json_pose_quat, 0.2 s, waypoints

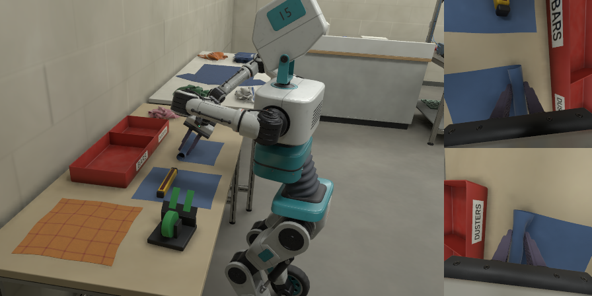R 536 -145 31, 44 12 -89, -85 -24 -46, 31. L 499 -10 30, 44 12 -89, 86 24 46, 31. Base. Camera -272 1360 770, 36 -84 -42, -91 -41 5
{"right": {"position": [0.536, -0.145, 0.031], "rotation": [0.188, -0.774, 0.587, -0.145], "gripper": 0.031}, "left": {"position": [0.499, -0.010, 0.030], "rotation": [0.144, 0.589, 0.773, 0.186], "gripper": 0.031}, "base": [0.000, 0.000, 0.000]}

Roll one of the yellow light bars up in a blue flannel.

{"right": {"position": [0.535, -0.145, 0.030], "rotation": [0.237, -0.760, 0.578, -0.180], "gripper": 0.028}, "left": {"position": [0.497, -0.010, 0.030], "rotation": [0.181, 0.578, 0.759, 0.238], "gripper": 0.028}}
